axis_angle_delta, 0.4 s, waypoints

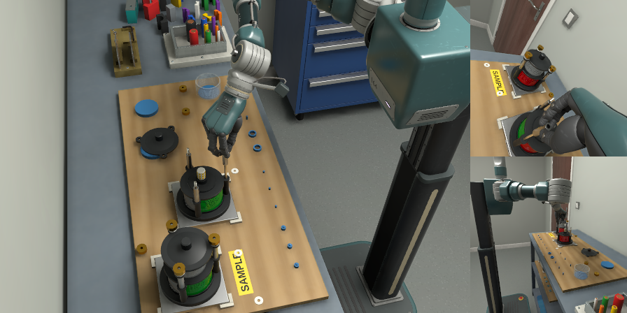R 460 -18 205, 4 5 -100, 77 63 6, 3, tips 14 37 124, 24 53 125, 6 57 125, -10 43 56, -22 42 51. Base. Camera 627 813 1088, -15 -67 -73, -97 22 0

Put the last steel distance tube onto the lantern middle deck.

position: 0.0 -0.1 -0.4; gripper: 0.0; thumb: 0.1 1.0 -0.3; index: -0.1 -0.5 -0.2; middle: 0.0 -0.6 -0.3; ring: 0.0 0.0 0.0; little: 0.0 0.0 0.0
base: -0.1 0.1 0.0
